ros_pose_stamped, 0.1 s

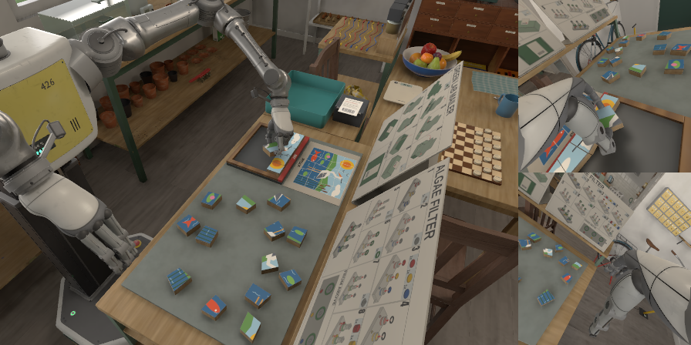R 486 -176 343, 0 0 -100, 100 0 0, 104, tips 9 -10 133, 25 112 135, 7 113 135, -11 113 131. L 517 471 75, -17 -20 -97, -78 62 0, 25, tips 15 -22 122, 17 -77 123, 7 -48 68, -11 -47 60. Base. Camera 874 -339 835, -32 63 -70, 89 46 1
right_pose: {position: {x: 0.4863, y: -0.1763, z: 0.3426}, orientation: {x: -0.707, y: -0.707, z: 0.001, w: 0.000}}
right_gripper: {position: 0.1037}
right_thumb: {thumb_x: 0.0088, thumb_y: -0.0100, thumb_z: 0.1331}
right_index: {index_x: 0.0249, index_y: 0.1122, index_z: 0.1349}
right_middle: {middle_x: 0.0065, middle_y: 0.1127, middle_z: 0.1353}
right_ring: {ring_x: -0.0114, ring_y: 0.1131, ring_z: 0.1313}
left_pose: {position: {x: 0.5172, y: 0.4713, z: 0.0746}, orientation: {x: 0.430, y: -0.893, z: 0.056, w: 0.120}}
left_gripper: {position: 0.0248}
left_thumb: {thumb_x: 0.0149, thumb_y: -0.0215, thumb_z: 0.1222}
left_index: {index_x: 0.0174, index_y: -0.0770, index_z: 0.1232}
left_middle: {middle_x: 0.0068, middle_y: -0.0481, middle_z: 0.0678}
left_ring: {ring_x: -0.0109, ring_y: -0.0471, ring_z: 0.0602}
base: {forward: 0.0000, left: 0.0000, turn_left: 0.000}

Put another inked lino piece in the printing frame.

left_pose: {position: {x: 0.5125, y: 0.5022, z: 0.0740}, orientation: {x: 0.504, y: -0.854, z: 0.067, w: 0.114}}
left_gripper: {position: 0.0096}
left_thumb: {thumb_x: 0.0158, thumb_y: -0.0340, thumb_z: 0.1197}
left_index: {index_x: 0.0191, index_y: -0.0650, index_z: 0.1197}
left_middle: {middle_x: 0.0068, middle_y: -0.0480, middle_z: 0.0678}
left_ring: {ring_x: -0.0109, ring_y: -0.0465, ring_z: 0.0603}
base: {forward: 0.0001, left: -0.0001, turn_left: 0.000}
